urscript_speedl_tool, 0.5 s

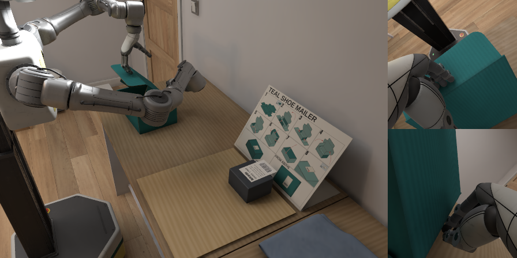R -122 772 1376, -25 93 28, -60 -38 70, 0, tips 18 44 134, 25 55 136, 6 53 135, -12 55 131. L -256 574 1359, 41 88 24, 76 -47 45, 99, tips 9 7 134, 25 -107 136, 6 -109 135, -11 -110 131. Base. Camera 857, 0 57 82, 100 0 0

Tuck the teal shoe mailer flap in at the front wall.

speedl(in_tool([0.001, 0.000, 0.000, 0.00, 0.00, 0.00]), a=5) # right
rq_move(254) # right
set_thumb([0.000, 0.000, 0.000]) # right
set_index([0.000, 0.000, 0.000]) # right
set_middle([0.000, 0.000, 0.000]) # right
set_ring([0.000, 0.000, 0.000]) # right
speedl(in_tool([0.000, -0.137, 0.071, -0.04, -0.01, 0.01]), a=5) # left
rq_move(11) # left
set_thumb([0.000, 0.000, 0.000]) # left
set_index([0.000, 0.000, 0.000]) # left
set_middle([0.000, 0.000, 0.000]) # left
set_ring([0.000, 0.000, 0.000]) # left
set_base([0.000, 0.000, 0.000])
